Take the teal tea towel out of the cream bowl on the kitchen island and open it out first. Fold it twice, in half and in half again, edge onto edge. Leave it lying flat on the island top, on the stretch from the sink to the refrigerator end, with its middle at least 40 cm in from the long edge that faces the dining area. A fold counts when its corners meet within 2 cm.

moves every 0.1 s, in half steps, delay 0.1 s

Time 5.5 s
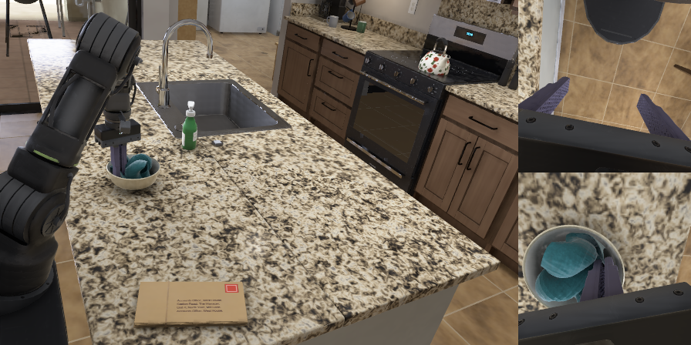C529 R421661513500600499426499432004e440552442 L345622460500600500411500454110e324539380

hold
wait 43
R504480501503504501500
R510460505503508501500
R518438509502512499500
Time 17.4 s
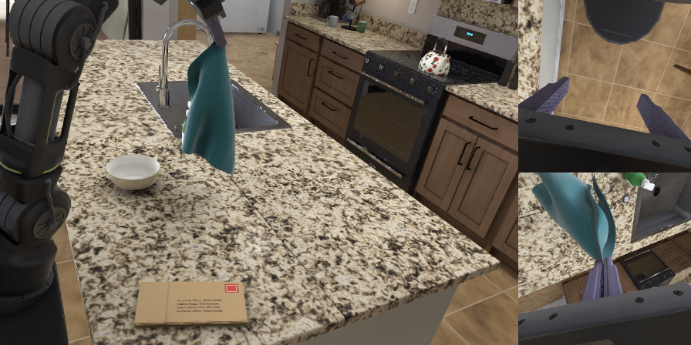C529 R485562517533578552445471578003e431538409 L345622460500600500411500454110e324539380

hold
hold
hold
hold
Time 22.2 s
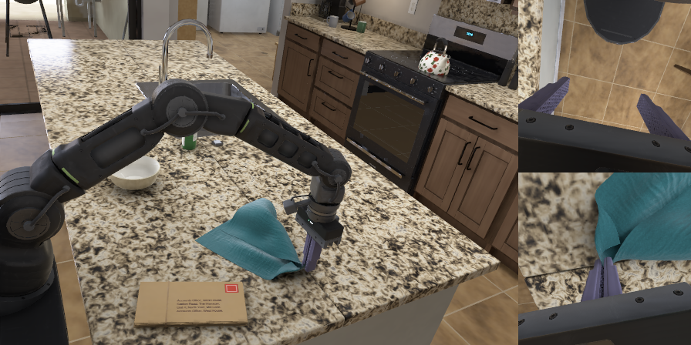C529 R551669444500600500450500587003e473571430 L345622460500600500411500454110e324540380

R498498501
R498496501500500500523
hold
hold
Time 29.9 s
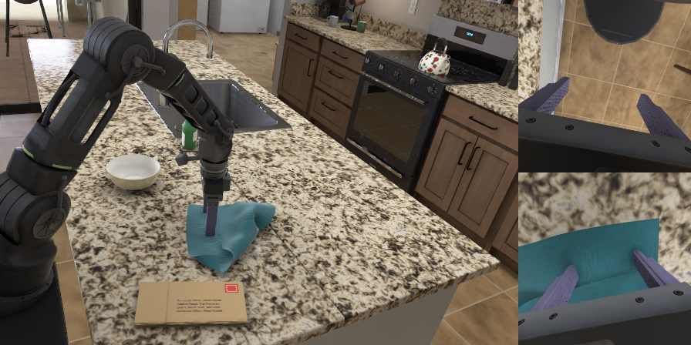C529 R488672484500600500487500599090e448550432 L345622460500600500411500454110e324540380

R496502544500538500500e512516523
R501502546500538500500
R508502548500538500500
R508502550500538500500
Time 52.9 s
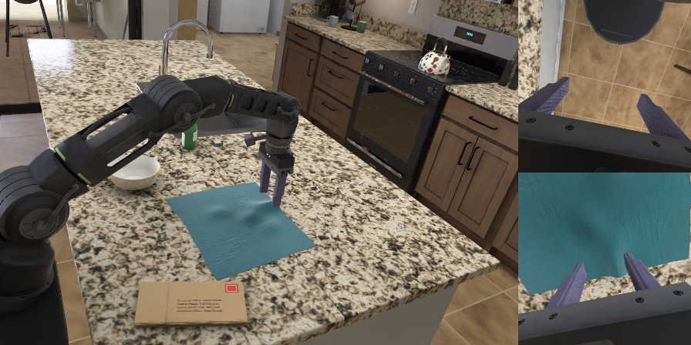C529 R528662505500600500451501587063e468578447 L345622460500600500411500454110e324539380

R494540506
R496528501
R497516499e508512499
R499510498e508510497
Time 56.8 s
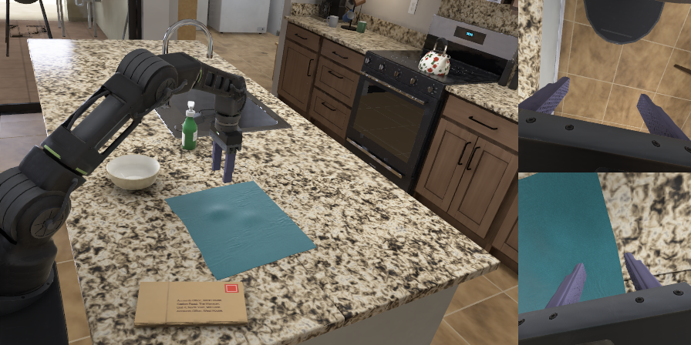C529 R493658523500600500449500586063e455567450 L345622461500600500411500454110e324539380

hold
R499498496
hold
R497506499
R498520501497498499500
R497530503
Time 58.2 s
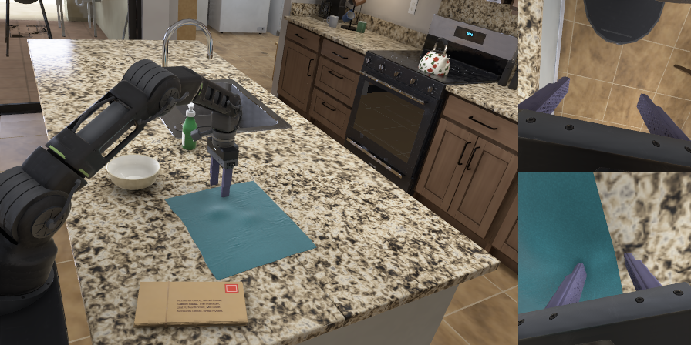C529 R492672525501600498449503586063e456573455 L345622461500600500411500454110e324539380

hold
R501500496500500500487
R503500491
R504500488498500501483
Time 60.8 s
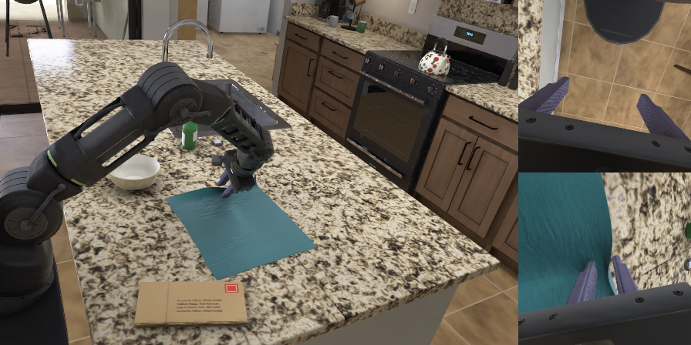C529 R495669520472584547457445572028e469567432 L345622460500600500411500454110e324540380

R498508501468500481500
R497508499466500482500
R497510499466500482497
R499508498468500481500
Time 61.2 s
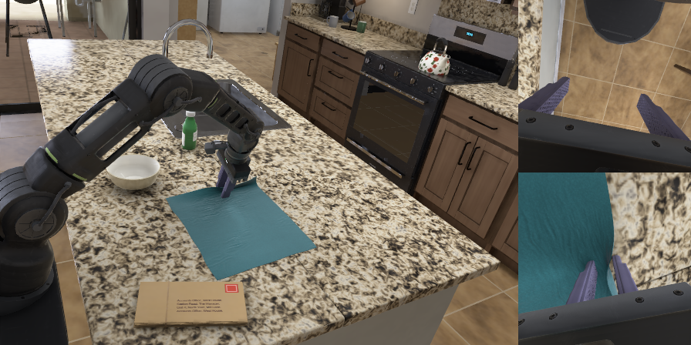C529 R494671520484595526451470582028e463566440 L345622460500600500411500454110e324540380

R499508498471500482490
R496500501476500485490
R496494506481500487490
R494492508486500490483
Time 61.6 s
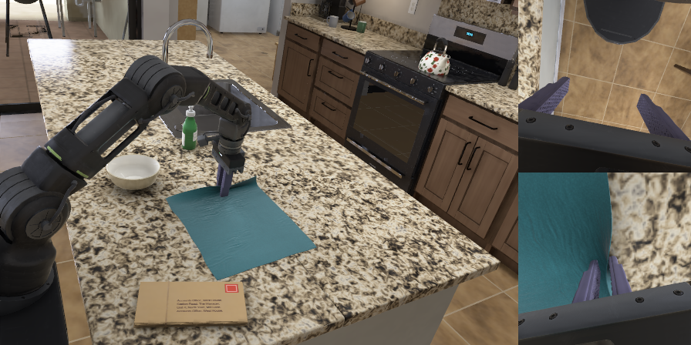C529 R494672521495600506449492585018e459569448 L345622461500600500411500454110e324540380

R494494506489500493500
R496496501494500496500
hold
hold
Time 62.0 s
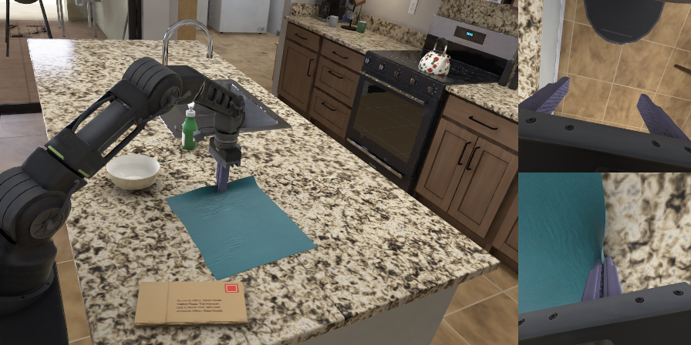C529 R493671523500600500448500586002e457571453 L345622461500600500411500454110e324539380

hold
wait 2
R504486488497502497500
R511472477492504496500
R518460465490504495500
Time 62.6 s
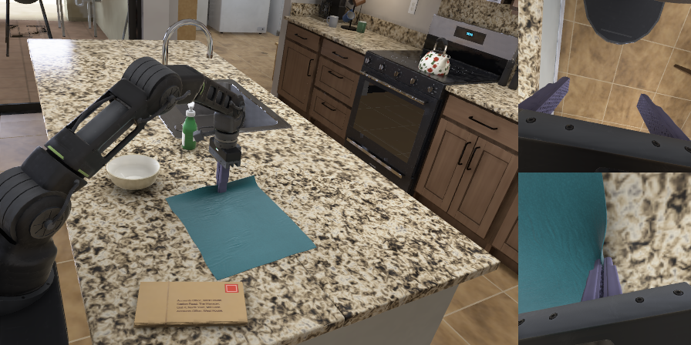C529 R494670522501600499449501586002e456571453 L345622461500600500411500454110e324540380

R526454451489504491500
R529458442487504492500
R532466437487502494500
R535474434490500495500
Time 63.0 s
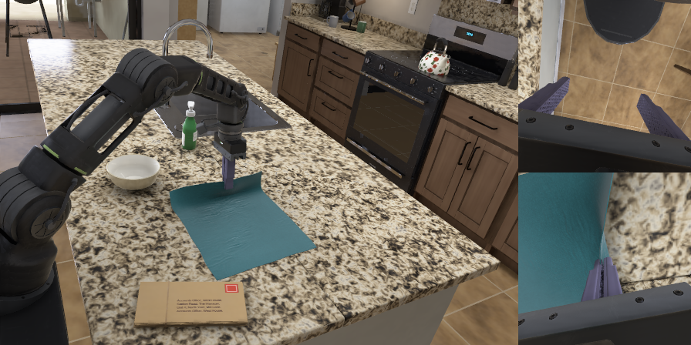C529 R499661512506599491452511587002e455566449 L345622460500600500411500454110e324539380

R535478434492500496500e508482472
R534482436495500497500
R534486436
R534488436
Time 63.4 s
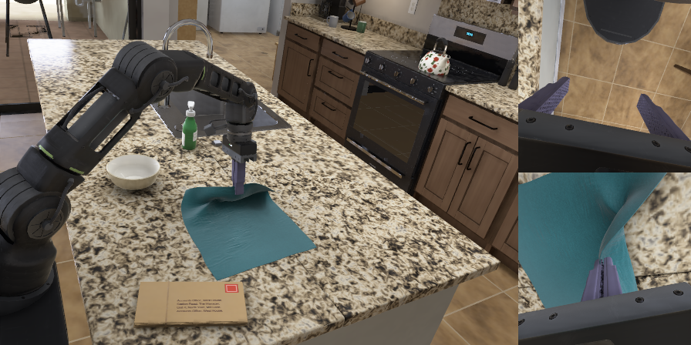C529 R507657498509598485452517586002e455561443 L345622460500600500411500454110e324540380

R533492434
R535496434
R534498438
R527498449
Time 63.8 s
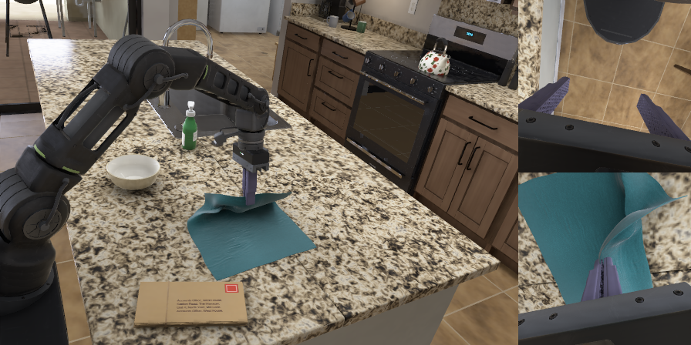C529 R514656485509598485452517586002e455557437 L345622460500600500411500454110e324540380

R517496463
R508498480
R502498493
hold
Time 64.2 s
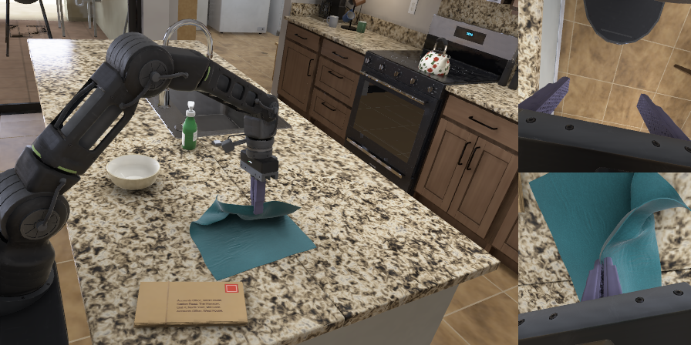C529 R519656477508598485452517586002e455556434 L345622460500600500411500454110e324540380

hold
hold
hold
hold
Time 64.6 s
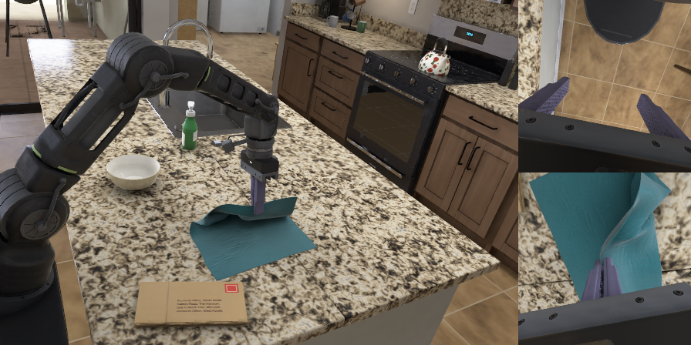C529 R519656477509598485452518586002e455556434 L345622460500600500411500454110e324540380

hold
hold
hold
hold
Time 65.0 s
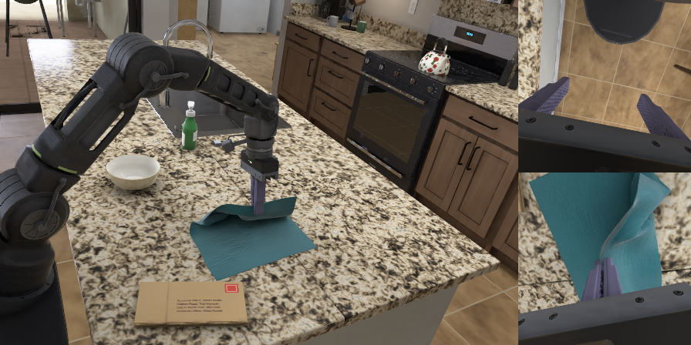C529 R519656477509598485452518586002e455556434 L345622460500600500411500454110e324540380

hold
hold
hold
hold
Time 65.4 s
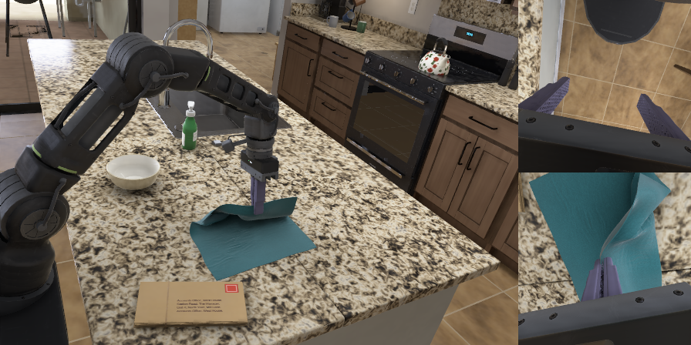C529 R519656477509598485452518586002e455556434 L345622460500600500411500454110e324540380

hold
R506502485505500503500
R513508475510500505500
R520514460515500508500
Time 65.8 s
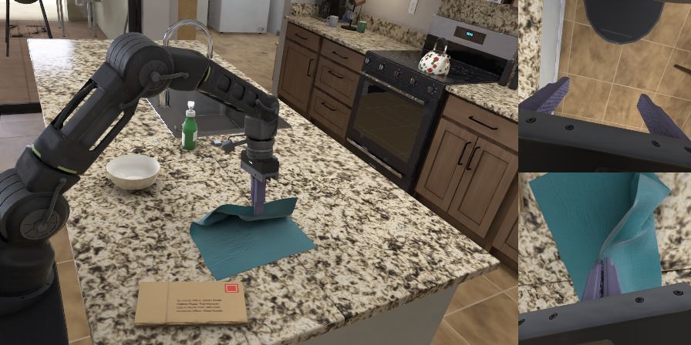C529 R519656476508599486452516586002e455555433 L345622461500600500411500454110e324540380

R524518452518500511500
R525520449523500513500
R523524454526500515500
R520526460528500516500
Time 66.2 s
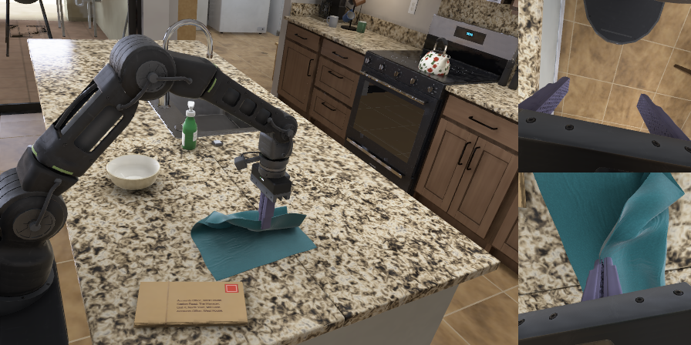C529 R524660466500600500451500587002e458555429 L345622460500600500411500454110e324540380

R518528465530500515500
R514526472531500517500
R510520480531500517500
R506516485525500513500
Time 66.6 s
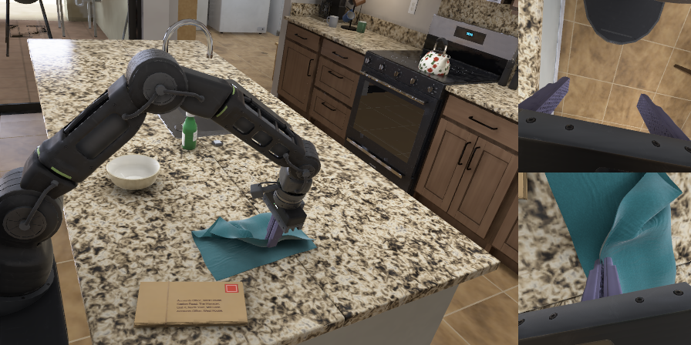C529 R529666459487597522453475585002e465560425 L345622460500600500411500454110e324540380

R503510491520500508500
R500504494510500505500
hold
hold
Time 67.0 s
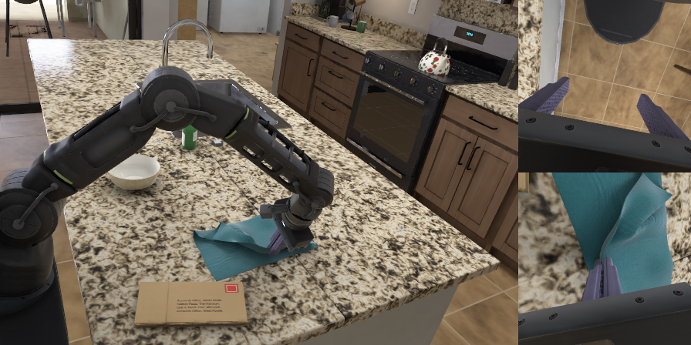C529 R530669457480591535456460580002e471564421 L345622460500600500411500454110e324540380

hold
hold
R498498501
hold
hold
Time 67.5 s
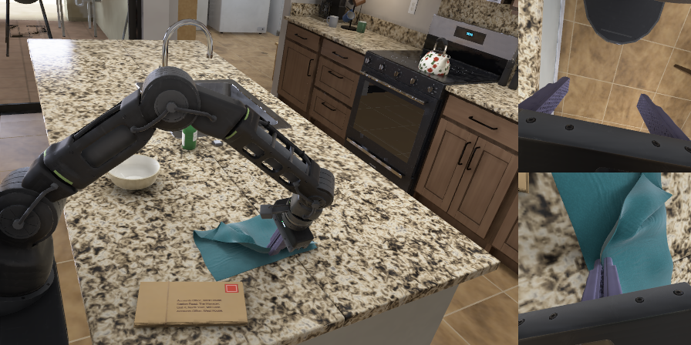C529 R530669457480592535456460580002e471564421 L345622460500600500411500454110e324540380

R497500499
hold
hold
R497498499500500500522
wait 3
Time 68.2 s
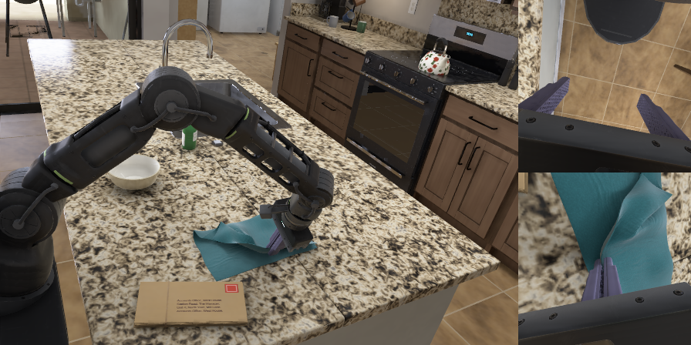C529 R530669457480592535456460580002e471564421 L345622460500600500411500454110e324540380

hold
hold
hold
hold
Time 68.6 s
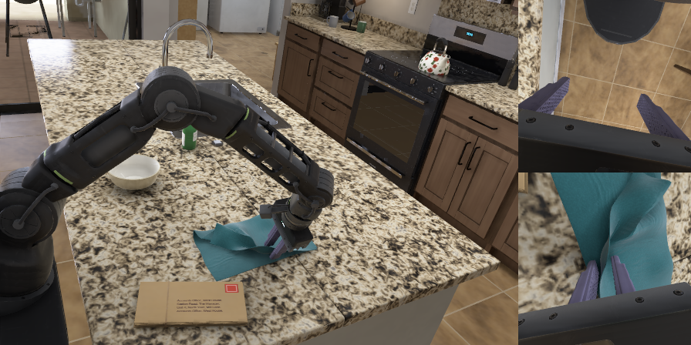C529 R530669457480592535456460580024e471564421 L345622460500600500411500454110e324540380

hold
R498496501
R497496503
R496494506
R492494509
R496494506
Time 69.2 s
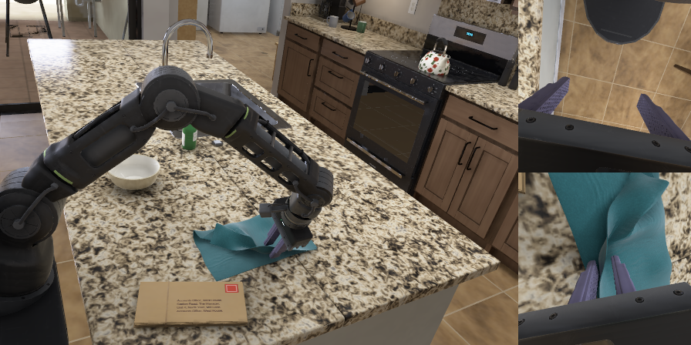C529 R529669458480592535456460580024e470564422 L345622460500600500411500454110e324540380

R499494498
R504494488
R511494477
R515488470494500496500
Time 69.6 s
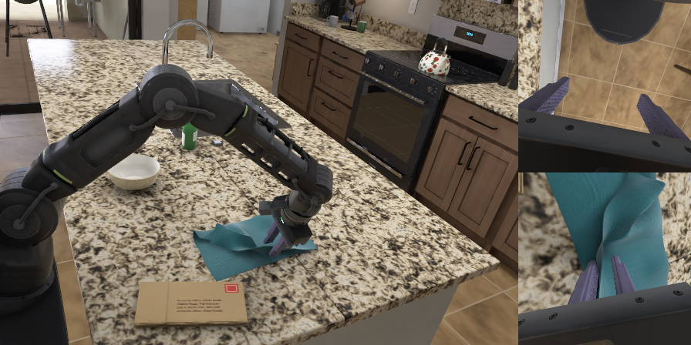C529 R529668458480592535456460580024e470563422 L345622460500600500411500454110e324540380

R515480470484500491500
R510466478477500487500
R507452483474500485500
R503446491474500485500
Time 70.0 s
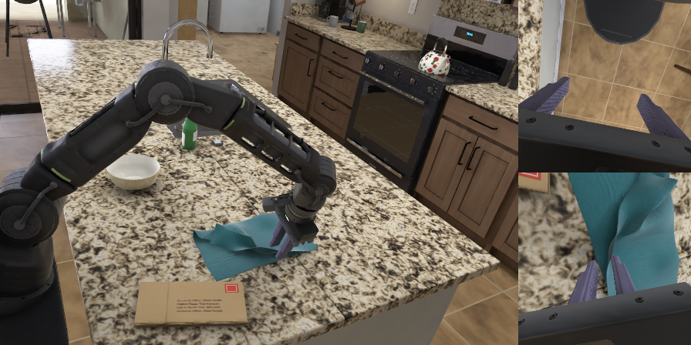C529 R533664452486596525453471584024e467561422 L345622460500600500411500454110e324540380

R499446498474500485500
R496462501482500489500
R497482499
hold
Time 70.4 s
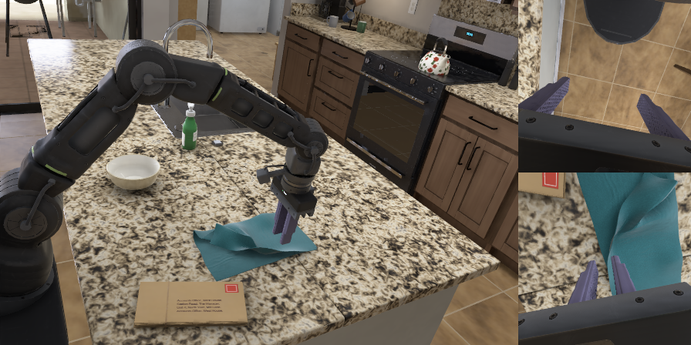C529 R533653451496600509452491587024e460555424 L345622460500600500411500454110e324540380

R499500498
hold
hold
R490498501498506501539
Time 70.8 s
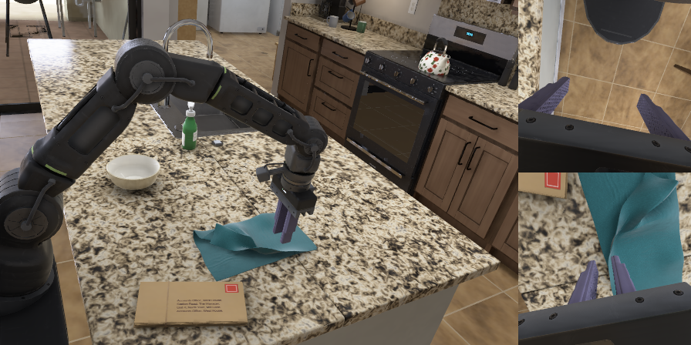C529 R533653451496600508452491587024e460555424 L345622460500600500411500454110e324540380

R480498504498516501500
R469498508497524499500
R463498510497530499500
R460500513496532499500
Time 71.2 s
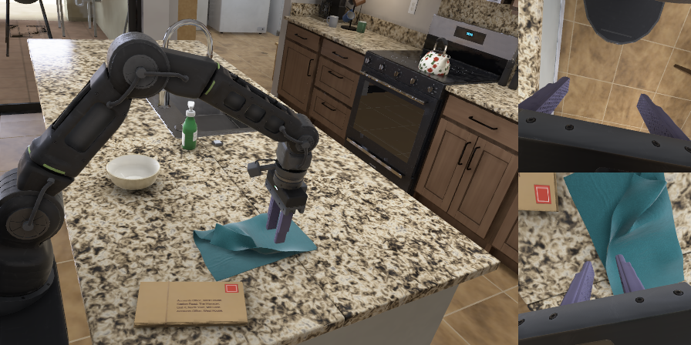C529 R528653453497600507464493593042e457552424 L345622460500600500411500454110e324540380

R458500512496534501500
R458500512496534501500
R460498511498534501500
R460500511497532499500
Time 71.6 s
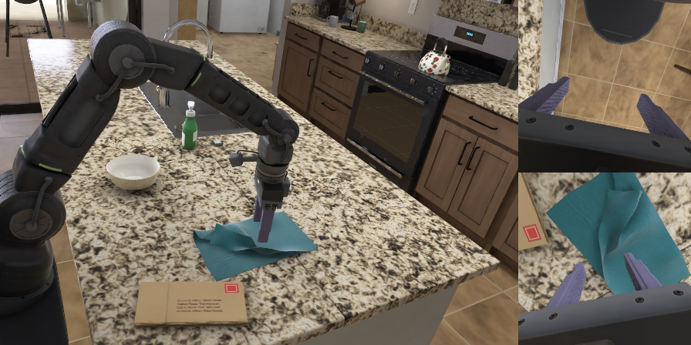C529 R519654456498600504489496599063e451549423 L345622460500600500411500454110e324540380

R460500511496532499500
R460498513496534501500
R460498511496534501500
R460500511498532501500
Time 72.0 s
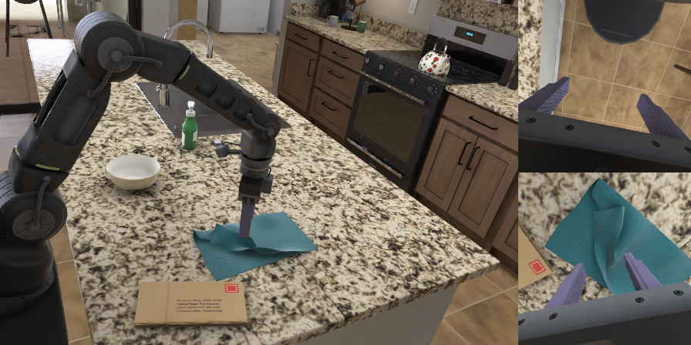C529 R511654459499600502515498599063e446546421 L345622460500600500411500454110e324540380

R460500511498532501500
R467498509497526499500
R477498506497518499500
R488498502498510501500
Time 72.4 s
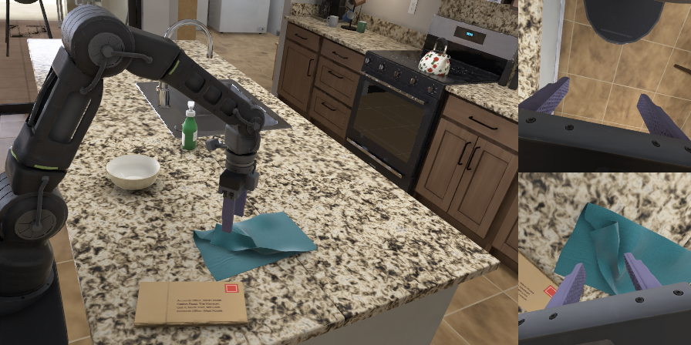C529 R503654461500600500535500594063e443544420 L345622460500600500411500454110e324540380

hold
hold
hold
R493508498502498499500
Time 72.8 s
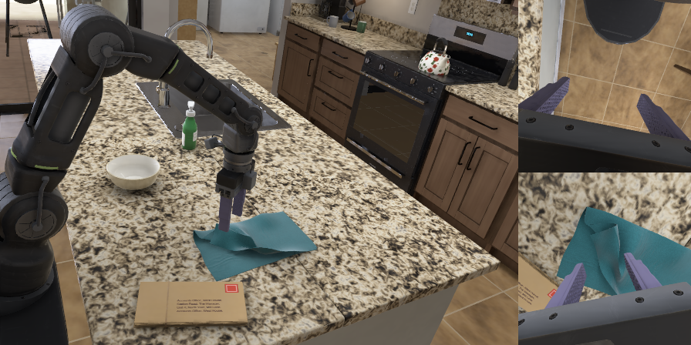C529 R502654461500600499538501592063e442544420 L345622460500600500411500454110e324540380

R488520496504496499500
R484534495508492497500
R483542493508492497500
R485540494506494498500
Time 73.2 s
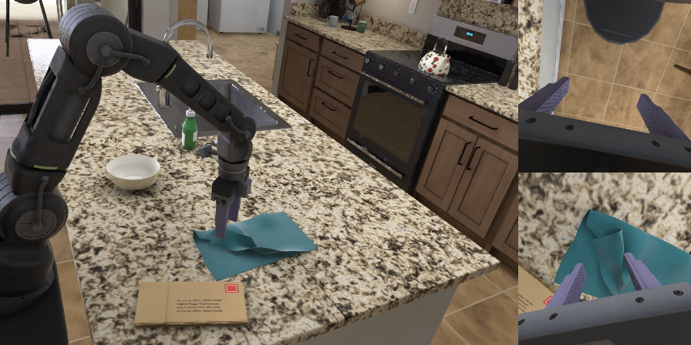C529 R500660461501600503534497594063e442543419 L345622460500600500411500454110e324540380

R491534497504496499500
R495532497
R497528497
R497524499
